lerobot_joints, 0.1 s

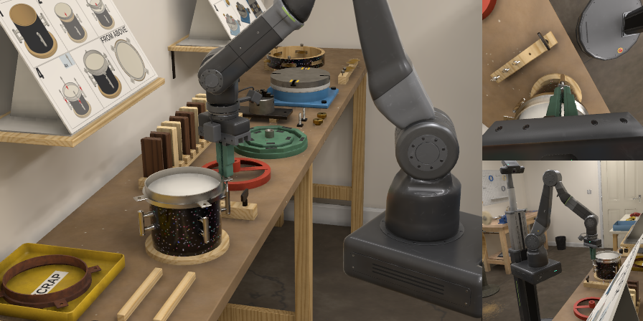R joints -30 29 101 0 50 125, 449 146 993, 0 0 -100, -100 9 0, 4. Torso joints 509. Base. Camera -594 1350 1618, 60 -72 -36, -78 -63 -3
{"j1.pos": -29.5, "j2.pos": 29.4, "j3.pos": 101.1, "j4.pos": 0.0, "j5.pos": 49.6, "j6.pos": 124.5, "grip.pos": 4, "t1.pos": 509.1, "forward.pos": 0.0, "left.pos": 0.0, "turn_left.pos": 0.0}

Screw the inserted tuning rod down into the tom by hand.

{"j1.pos": -29.4, "j2.pos": 29.4, "j3.pos": 101.1, "j4.pos": 0.1, "j5.pos": 49.7, "j6.pos": 134.6, "grip.pos": 18, "t1.pos": 509.1, "forward.pos": 0.0, "left.pos": -0.1, "turn_left.pos": 0.0}
